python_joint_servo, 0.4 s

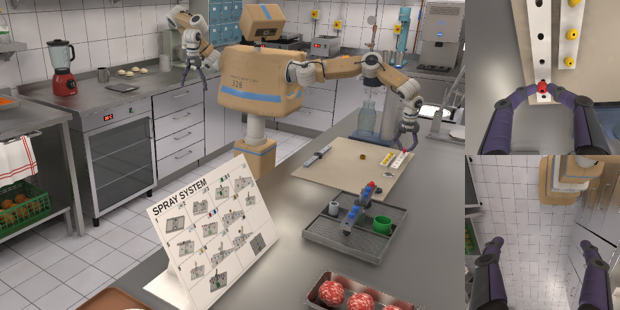R joints 149 26 -110 119 -71 49 92, 288 -192 289, 0 0 -100, 0 100 0, 126, tips 0 -74 146, 0 74 147. L joints 58 120 -108 60 -58 31 127, -107 753 50, -10 0 -100, -1 -100 0, 12, tips 0 14 145, 0 -14 146. Torso joints 551. Base. Camera 1801 1072 774, -76 -52 -40, -57 82 1
right.servo_j([2.606, 0.462, -1.916, 2.082, -1.234, 0.859, 1.609])
right.gripper.move(0.126)
right.move_thumb(0.000, -0.074, 0.146)
right.move_index(0.000, 0.074, 0.147)
left.servo_j([1.015, 2.087, -1.878, 1.049, -1.017, 0.540, 2.217])
left.gripper.move(0.012)
left.move_thumb(0.000, 0.014, 0.145)
left.move_index(0.000, -0.014, 0.146)
torso.move(0.551)
base.move(0.000, 0.000, 0.000)

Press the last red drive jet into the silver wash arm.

left.servo_j([0.787, 2.128, -1.555, 1.034, -1.163, 0.675, 2.186])
left.gripper.move(0.000)
left.move_thumb(0.000, -0.006, 0.136)
left.move_index(0.000, 0.015, 0.131)
